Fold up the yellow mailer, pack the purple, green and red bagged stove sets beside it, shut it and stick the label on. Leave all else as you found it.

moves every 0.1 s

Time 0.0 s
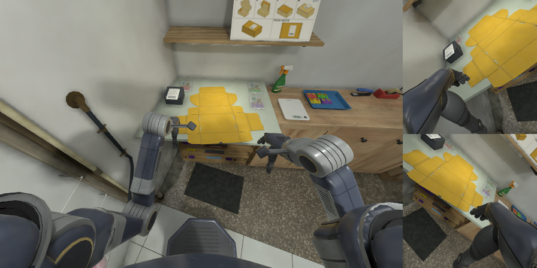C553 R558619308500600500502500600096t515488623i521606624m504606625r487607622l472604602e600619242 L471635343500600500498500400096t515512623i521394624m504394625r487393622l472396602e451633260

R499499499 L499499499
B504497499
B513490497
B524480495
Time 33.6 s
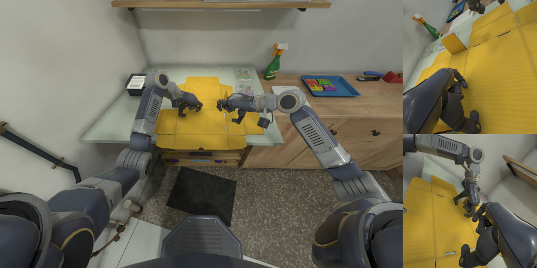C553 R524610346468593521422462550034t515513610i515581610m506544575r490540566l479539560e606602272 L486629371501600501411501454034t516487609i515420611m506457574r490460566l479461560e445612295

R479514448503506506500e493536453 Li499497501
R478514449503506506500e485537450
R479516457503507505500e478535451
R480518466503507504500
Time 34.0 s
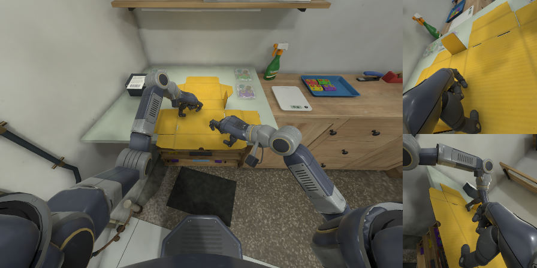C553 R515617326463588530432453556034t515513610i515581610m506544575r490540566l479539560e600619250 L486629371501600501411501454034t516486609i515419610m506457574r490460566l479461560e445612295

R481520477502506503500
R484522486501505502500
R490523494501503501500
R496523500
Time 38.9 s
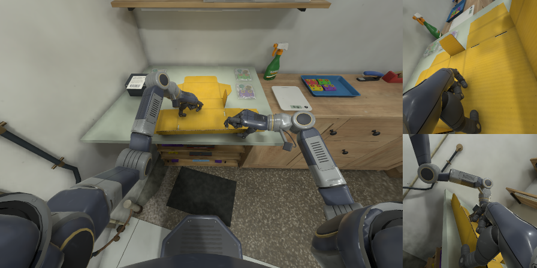C553 R531616334440578514424438518034t515513610i515581610m506544575r490540566l479539560e600616255 L487629371500600501411501454034t516487609i515420610m506457574r490460566l479461560e445612295

R517496513 Li500501502
R508493521 L499514497498501500500
R501492527t500499501 Lt502504504
R494493529e502484528
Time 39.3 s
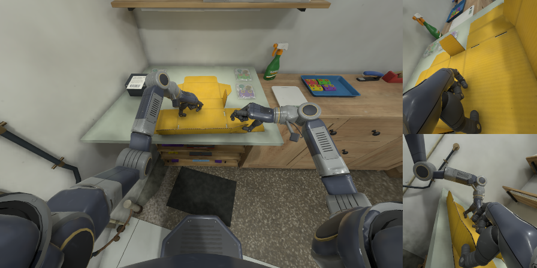C553 R536614343440579514423438518034t516513609i515581610m506544575r490540566l479539560e602612263 L487629371501600501411501454034t516487609i515420610m506457574r490460566l479461560e445611295

R489496529 Lt502503503
R484498526t499500500
R480499522
R476498515 Li500499501
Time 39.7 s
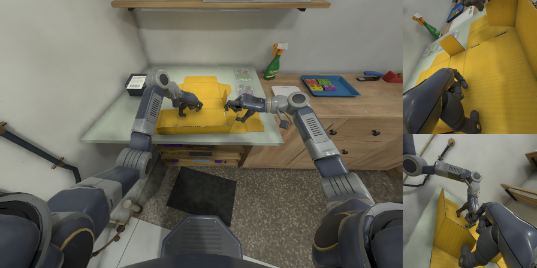C553 R530612354440579513423438518035t516513610i515581610m506544575r490540566l479539560e600607274 L487629371500600501411501454034t516487609i515421611m506457574r490460566l479461560e445611295

R472497507t499501499
R471496499e495499507 Lt501502503
R471495492e498500502
R474496486
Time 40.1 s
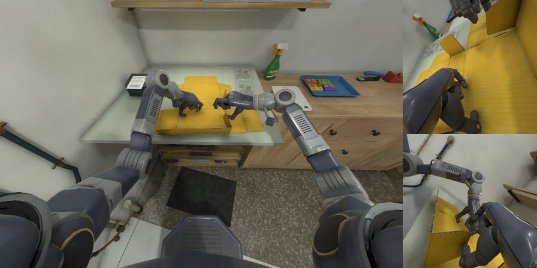C553 R518611354440579514423439518034t515513609i515581610m506544575r490540566l479539560e598606277 L487629371500600501411501454034t516487609i515420610m506457574r490460566l479461560e445611295

R476498481 Li499499501
R480502477
R486503478
R502500498t501500500 Li499498501
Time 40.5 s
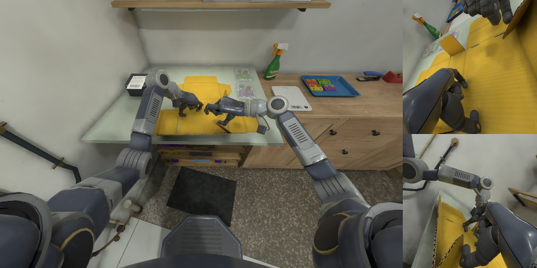C553 R510611345440579514423438518034t514513609i515581610m506544575r490540566l479539560e597611273 L487629371500600501411501454033t516487609i515420610m506457574r490460566l479461560e445611295

R519496520e503489511
R531495522e507487509
R537497510e509493498 Li500499501
R537501494e510501485
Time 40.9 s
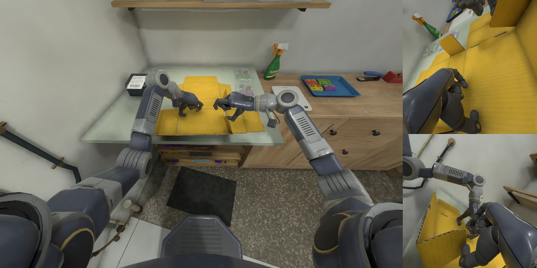C553 R522609351440579514423438518034t515513609i515581610m506544575r490540566l479539560e600607274 L487629371500600501411501454033t516487609i515420610m506457574r490460566l479461560e445611295

R534504481e510507476
R526509472e508512469
R516513468
R497518469
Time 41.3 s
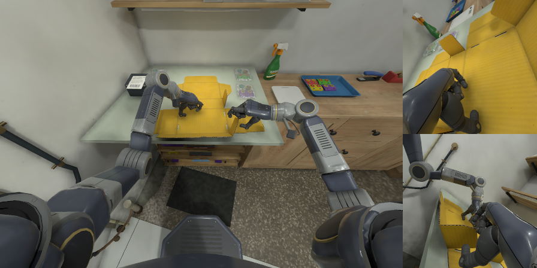C553 R534612341440578515424438518034t515513609i515581610m506544574r490540566l479539560e603612262 L487629371500600501411501454033t516487609i515420610m506457574r490460566l479461560e445611295

R479522473
R470520480499501499500
R467518487499503499500m500500503e488514487
R468512496498504499500m500500505
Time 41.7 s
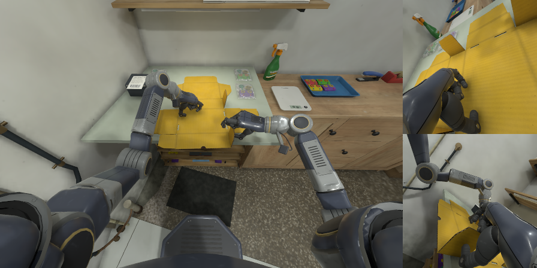C553 R525616333440578517425437520036t515513609i515581610m506547570r490540566l479539560e599619254 L487629372500600501411501454033t515486609i515419610m506457574r490460566l479461560e445611296

R472505503498505499500m500497504
R484486515m500498502
R493481522t500500501
R498485525m500499500
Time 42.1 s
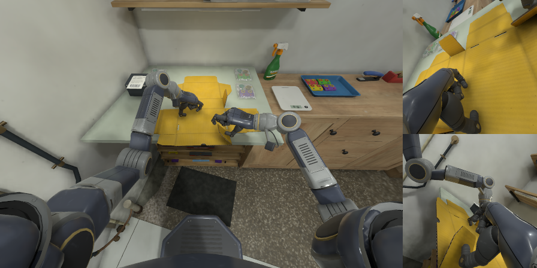C553 R517614337442579518425439525034t515513609i515581610m506544575r490540566l479539560e598617260 L487629371500600501411501454034t515487609i515420610m506457574r490460566l479461560e445611296

R498491521 Li499498502
R499496513
hold
hold
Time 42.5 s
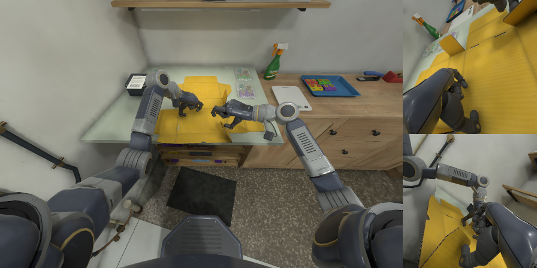C553 R517611343441579518425438525034t515513610i515581610m506543574r490540566l479539560e598614266 L487629371500600501411501455034t515487609i515420610m506457574r490460566l479461560e445611295

Lt502503502
R501500500500501500500
R512495499500502500500e507497494
R522490496500504500500t500500499e511496487
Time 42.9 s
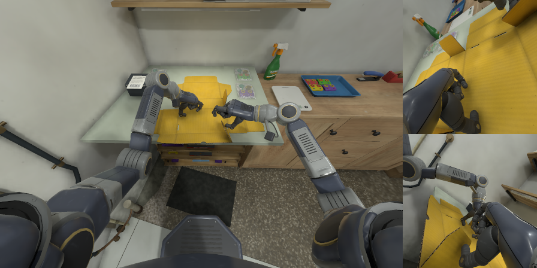C553 R519610343441579520426438526034t515513610i515581610m506543574r490540566l479539560e600614264 L487629371501600501411501455034t516487609i515420610m506457574r490460566l479461560e445611295

R518488481499508498500
R506491464498511497500
R490501458498513496500 Li499497502
R477513462497514495500t500500501e490517462 Lt502502502
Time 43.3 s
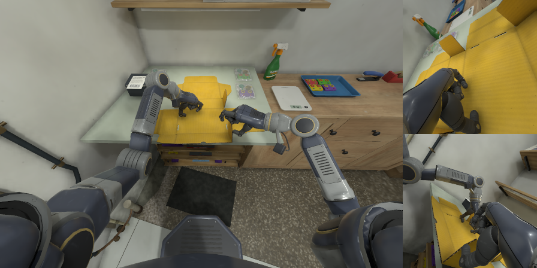C553 R523608330448581527428442538034t515513609i515581610m506543574r490540566l479539560e601617250 L487629371501600501411501455034t515487609i515420610m506457574r490460566l479461560e445611295

R470522471497514496500e482518469
R469527481498513496500e473521475 Lt503502502
R472530493498512497500e469520482
R477530502498510497500e471517488
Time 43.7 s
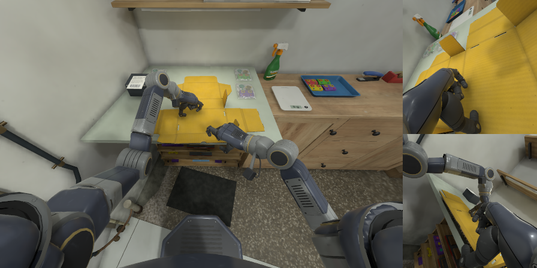C553 R511619322458585533435447554034t515513610i515581610m506543574r490540566l479539560e591626238 L487629371501600501411501455034t516487609i515420610m506457574r490460566l479461560e445611296

R484524510499507498500e477512497
R491516516500504499500e483508505
R496505517
R499494516500498500500
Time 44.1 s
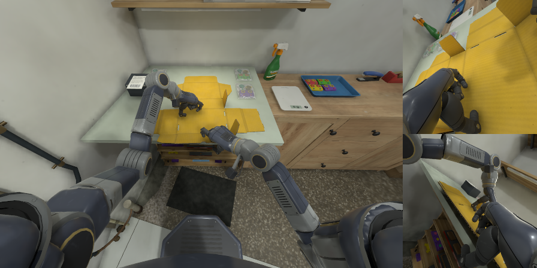C553 R506626327462586535438448559034t515513610i515581610m506543574r490540566l479539560e583630239 L487629371501600501411501455034t516487609i515420610m506457574r490460566l479461560e445611296

R499486512500495500500
R499482510500493500500
R499480511500492500500
R498480515500491500500
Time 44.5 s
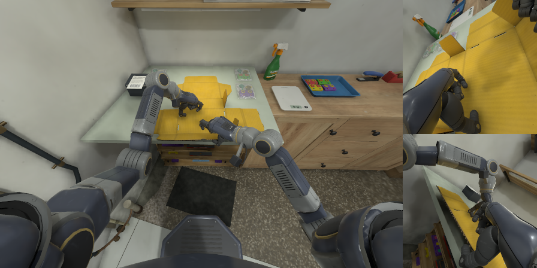C553 R506618332459586531432449553034t515513610i515581610m506543574r490540566l479539560e589625253 L487629371501600501411501455034t516487609i515420610m506457574r490460566l479461560e445611296

R498483519501491500500t500500499
R498487522501492500500
R498492523500493500500 Li499497502
R499495522500493500500
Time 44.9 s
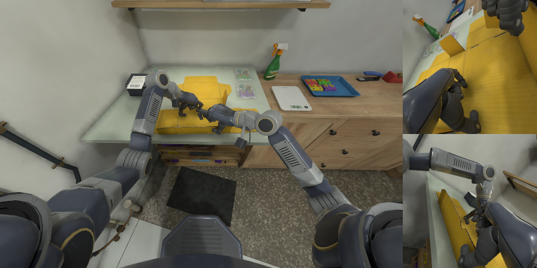C553 R505613341456586526426449544035t517513609i515581610m506543574r490540566l479539560e594616268 L487629371501600501411501455034t516487609i515420610m506457574r490460566l479461560e445611296

R499498514t499501500
hold
hold
hold
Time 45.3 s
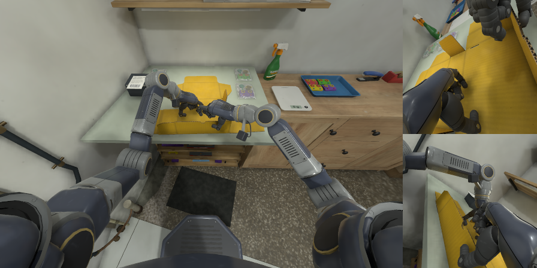C553 R504612344455586524425449541035t517512609i515581610m506543574r490540566l479539560e594614271 L487629371501600501411501455034t516487609i515420610m506457574r490460566l479461560e445611295

R503509482500501500500t496497509i500507512
R506513465500502500500t494489515i500514515
R506500462499500498500t493482512i500515511e504510472
R506483468497498495500t494489505e513492496
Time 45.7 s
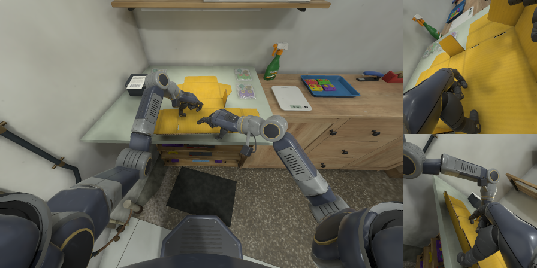C553 R507613331457587524424450542058t511498624i515598625m506543574r490540566l479539560e594620261 L487629371501600501411502455034t516486609i515419610m506457574r490460566l479461560e445611296

R506475479496496493500t503493501i500505500e518478518
R505474493494495490500t505496500
R503480517492497486500 Lt503503503
R502486540491499484500 L499512497
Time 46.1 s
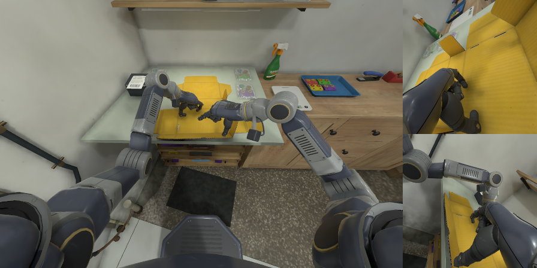C553 R510603333472595514415469542065t515493624i515601625m506543574r490540566l479539560e601605275 L487629371501600501411501455034t516487609i515420610m506457574r490460566l479461560e445611296

R501489550491500483500 L499501498498498501500
R500490550492500483500e482445551 L499486500498497501500
R498494544493500484500 L498470504500498500500
R496501537494501487500 L497457508501501499500t498499499i500501499
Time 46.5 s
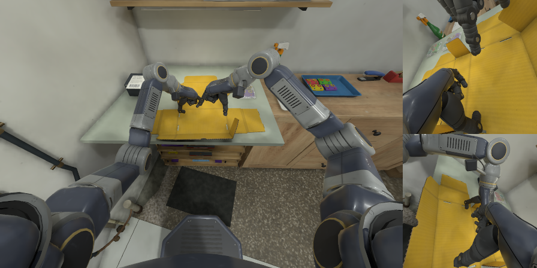C553 R510600352496600501410496544065t515493624i515601625m506543574r490540566l479539560e594583296 L486620371500600500412500453038t518489612i515417612m506457574r490460566l479461560e445608296

R489518525497502493500 L496453512501505500500t497498498i501503498
R484533516500503498500 L493454518501509501500
R486540509 L481469527504515501500
R490538505501501500500e493516498 L469487533508518502500
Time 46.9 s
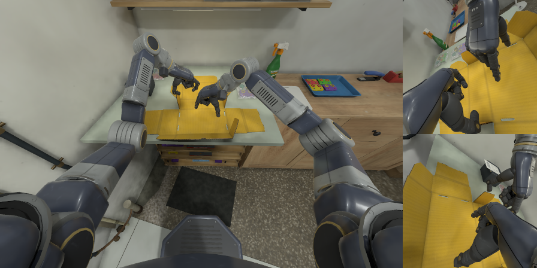C553 R505614359500600499412500547065t515493624i515601625m506543574r490540566l479539560e585584301 L480605382499600504405500469034t515487610i515420610m506457574r490460566l479461560e444591307

R495536502e497515496 L467499533509518502500
R498532499 L472504527508515502500
R500525498 L483516514505509501500
R501516499 L494526503
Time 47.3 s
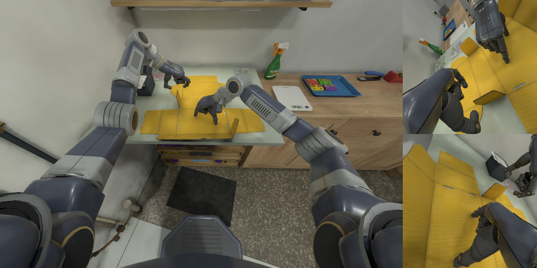C553 R504626360499600500412499547066t515492624i515601625m506543574r490540566l479539560e584590298 L470609392499599513401501487034t515487610i515420610m506457574r490460566l479461560e441576312

R500508499 L499528499
L500523499
Ri501500500 L501514499
hold
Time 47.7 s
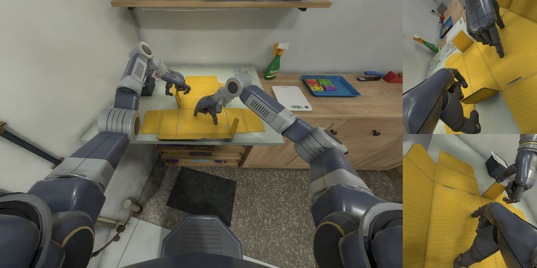C553 R504626360500600500412500547066t515491624i515601625m506543574r490540566l479539560e584590299 L470617392499599513401500487034t515487610i515420610m506457574r490460566l479461560e442581311

Rt501502501
hold
hold
Rt500502501
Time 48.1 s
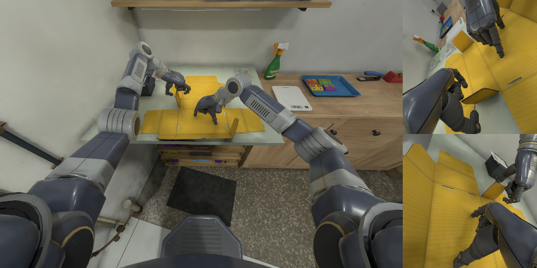C553 R504626360499600500412499547066t515492624i515601625m506543574r490540566l479539560e584591299 L470617392499599513401500486034t515487610i515420610m506457574r490460566l479461560e442581311

Lt501495496i501505497
Rt500503501
Lt501496498
Lt500495500i500505500
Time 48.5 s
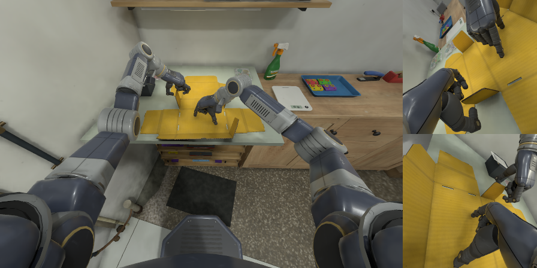C553 R504626360499600500412499547066t515492624i515601625m506543574r490540566l479539560e584591299 L470617392499599513401500486026t516482606i516425607m506457574r490460566l479461560e442581311

Li500505500
Lt500496500i500505500
Li501505500
Li501505500
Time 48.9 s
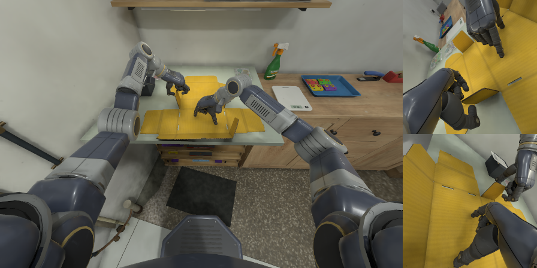C553 R504626360499600500412500547066t515492624i515601625m506543574r490540566l479539560e584590299 L470617392499599513401500486018t516477607i517432608m506457574r490460566l479461560e442581311

Lt501498500i501505500
Rt500504500 Lt501497500i500505500
Lt501496500i500505500
Rt501504500 Lt500496500i500505500
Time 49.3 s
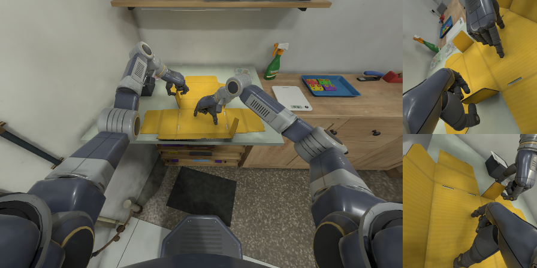C553 R504626360500600500412500547066t515491623i515601625m506543574r490540566l479539560e584590299 L470617392499599513401500486011t517474607i518438608m506457574r490460566l479461560e442581311

Lt500496500i500505500
R501507498 Lt500496500i500505500
Rt500505502 Lt500496500i500505500
Lt501496500i501505500
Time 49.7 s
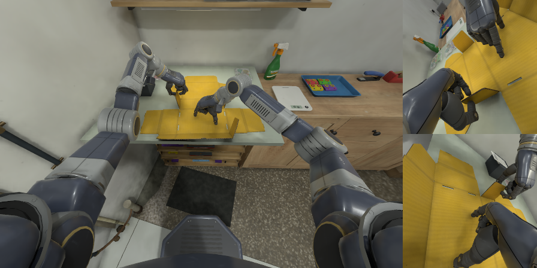C553 R504626360500600500412500547066t515492624i515602625m506543574r490540566l479539560e584590299 L470617392499599513401500486004t517469607i518443608m506457574r490460566l479461560e442581311

Rt500505502 Lt501496500i501505500
L500500499t500496499i501505499
Lt500499499i500501499
Ri500499500 Lt500498498i500502498m500500499r500500499l500500499
Ri500498500 Lt501494496i501505496m500500497r500500497l500500497
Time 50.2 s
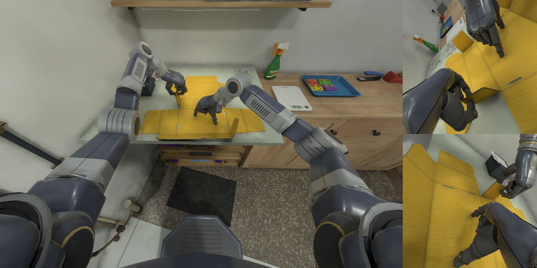C553 R504626360500600500412500547065t515492624i515602625m506543574r490540566l479539560e584590299 L470617392499599513401500486000t518466606i519448607m506456574r490460566l479461560e442581311

Lt501489494i502509494
Rt501505501i501497501 Li502508495m500500497r500500497l501500497
Ri501495502 Lt501488494i502510495m500500497r500500497
Ri501494502 Lm500500497r500500497l501499498
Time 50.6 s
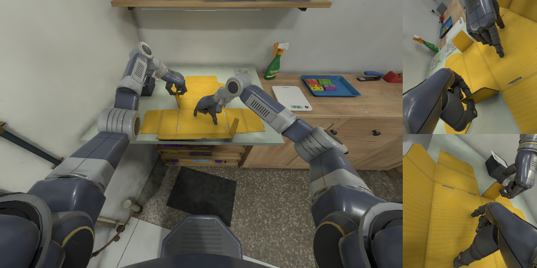C553 R504626360500600500412500547066t515492624i515602625m506543574r490540566l479539560e584590299 L470617392499599513401500487000t518465606i520450606m506456571r490460562l479461556e442581311

Ri500493502 Lm500500497r500500497l500499498
Ri500493502 L499500499m500500497r500500497l500500498
Ri500493502 Lm500500497l500500498
Lm500500497r500499498l500499498
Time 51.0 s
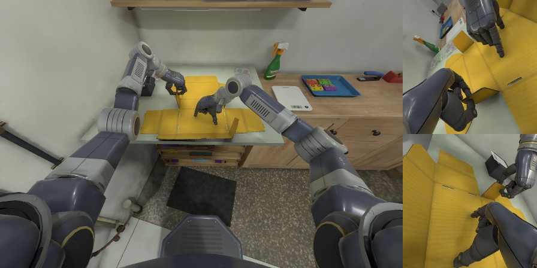C553 R504626360500600500412500547065t515492624i515600626m506543574r490540566l479539560e584590299 L470617392499599513401501487000t518465606i519450607m506455567r490460559l479460553e442581311

hold
Lm500500497r500499498l500499498
Rt500506501
Ri500495501
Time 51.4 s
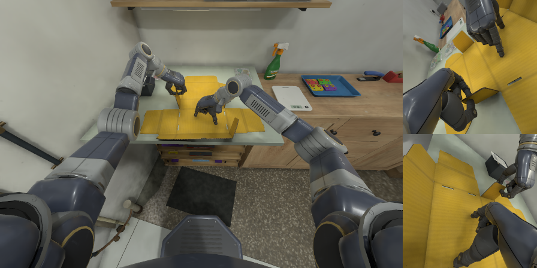C553 R504626360499600500412499547065t515492624i515599626m506543574r490540566l479539560e584590299 L470617392499599513401501487000t518465606i519450607m506455564r490459557l478459551e442581311

Rt501507502 Lr499498499
Ri501496501
hold
Ri501498501
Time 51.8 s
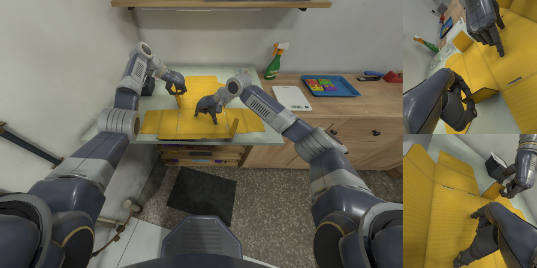C553 R504626360499600500412499547064t515492624i515599626m506543574r490540566l479539560e584591299 L470617392499599513401501487000t518465606i519450607m506455563r490458556l478459551e442581311

Rt500505501i500499500
Rt500507502i500496501m500500499r500501499l500500499
Rt500512502i500491502m500500497r500500497l500500497
Rt500514503i500490502m500500497l501500497
Rt500515503i500488502m500500497r500500497 L500498497501500501500
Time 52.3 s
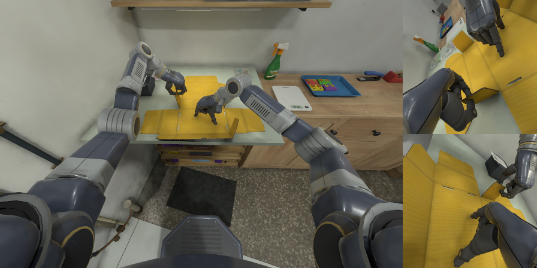C553 R504626360499600500412499547062t515494624i515598626m506543572r490540564l479539558e584591299 L470617392499599513401501487000t518465606i519450607m506455563r490457556l478459551e442581311

Rm500500497r500500497l501500497 L500495493502500501500
Ri501491502m500500497r500500497 L500493487503500500500
Rm500500497r500500497l500500498 L500492482504500500500
Rt500513502m500500497r500500497l500500498 L500493478505500501500
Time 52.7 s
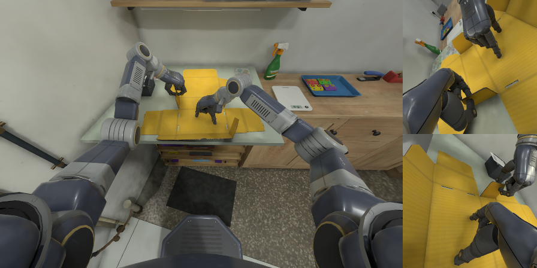C553 R504625360499600500412499547057t515496625i516592627m506543568r491540560l479539555e584591299 L470615388498598518401501487000t517464606i519450607m506455563r490457556l478459551e440590308

L500495476506500501500
Rm500500497r500501498l500501498 L501499475506500501500t503487493i503512491
L502503475505500501500
Rt501511502i499495501m500501498r499501499 L501508475504500501500
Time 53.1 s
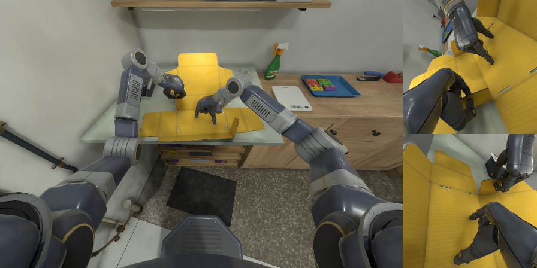C553 R504625360499600500412499547057t515496625i517592628m506543564r491540558l479540552e584591299 L471613379497596528401501486000t516463606i519449607m506455563r490457556l478459551e438603301

Rt501509502i499496501r499501499l500501499 L501513475504500501500
Rm500501499 L501517476504500501500
Rr500501499l500501499 L500521479504500502500
Rt501510502i499493501r500502499 L499523484503500502500
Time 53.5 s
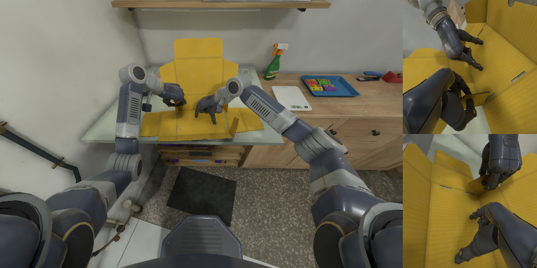C553 R504625360499600500412499547057t515498626i517594627m506545563r490541557l478541551e584591300 L471616369496593537401501486000t517464605i519449606m506455563r490457556l478459551e437614292

Rt501511502i499492501 L499523490502500501500
L499522496501500500500
L499521500i502511494
L498519504
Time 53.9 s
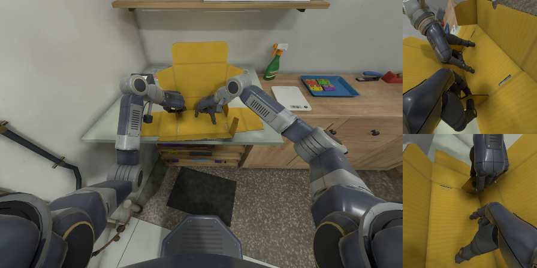C553 R504625361499600501412499547056t514499626i516594627m506545563r490543556l478542551e584591301 L471620366495591541401501487000t517465606i520451606m507454560r490457556l478459551e437619287

Rt501508501i499493501
Rt501506501i500495501
Rt501505501i500497501 L497515506
Rt501505501
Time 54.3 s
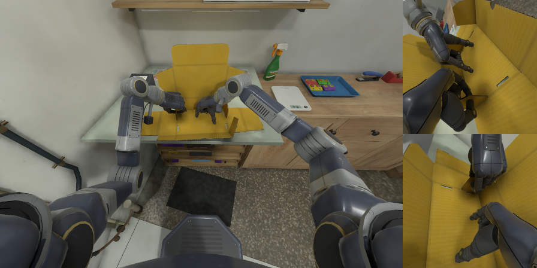C553 R504625361500600500412500547054t514500626i515592627m506545563r490543556l478542551e584591301 L471620366495591542401501487000t516465606i520451606m507455560r490457556l478459551e438620287

Rt501506501i500496501 L498517506t503481489i503514489
Rt501508501i500494501 L498520506t503480488i503515488
Rt501509501 L497521506t504479488m500500503
L497522506
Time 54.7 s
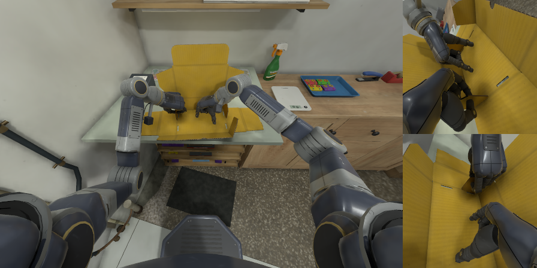C553 R504625361500600500412500547053t514500626i515591628m506545563r490543556l478542551e583591301 L471621366495590542401501487000t516465606i520451606m507454560r490457556l478459551e437620287

Rt501508501
Rt501506501i500497500
Rt501504501i500498500
R500503501t501514502i500490501m500500501r500500501l500500501
R499490500499499500500t502528501i502477500
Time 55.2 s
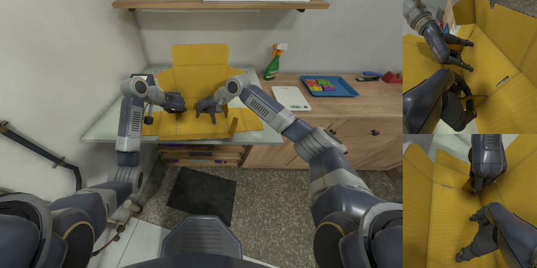C553 R504625361500600500412500547049t514502627i515587628m506545563r490543556l478542551e584590301 L471621366495591542401500487000t516465606i520451606m507454559r490457556l478459551e437620287

R499476499499498500500t502531499i502473499
R500466499500498500500t501521498i501483498m500500499r500500499l500500499e504482505
R508461499500498500500t501510498i501495498e508478504
R512464500t499471498i498537498m500499511r500498509l501497508e509481502
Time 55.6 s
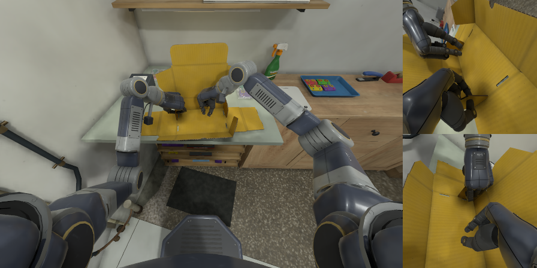C553 R505612359500600500411500545002t516533626i517556627m506545563r490543556l478542551e585584303 L471621366495591542401501487000t516465606i520451606m507454559r490457556l478459551e438620286

R508482501t499472496i498535498m500499511
R502497503t499482490i498525497
Ri500501489
Rt500501493i500493488
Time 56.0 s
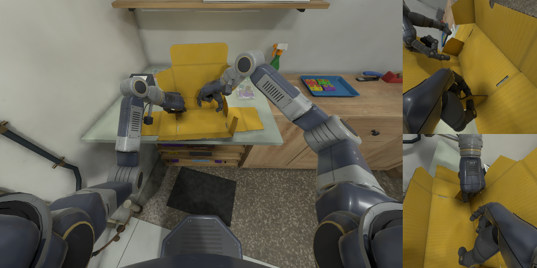C553 R508606359500600500410500544041t515509618i515587624m506544574r490541566l479539560e587581303 L471621366495591542401501487000t516465606i520451606m507454559r490457556l478459551e437620286

Rt500504491i500496492 L499502502500500500500
Ri500497493
Rt500511497i501490498m500500499r500500499l500501499
Rt501518497i502481495m500500497r500500497l501500497
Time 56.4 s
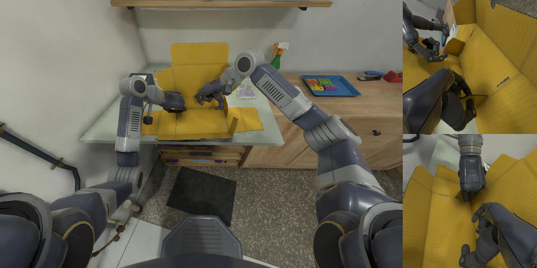C553 R508607358500600499410500544031t515515610i516579612m506544574r490541566l479539559e587581301 L471620364495590543401500487000t516464606i520451607m507454561r490457556l478459551e438620284

Rt502522494i503479493l501500497 Li504517487
Rt502514495i502487495m500500497r500500497l501501497
R504492498t500488499i499513499m500500502r500500502l500500502 L499511501497500500500
R509482497t499479504i497520504m500500502r500500502l500500502 L498522502495500500500
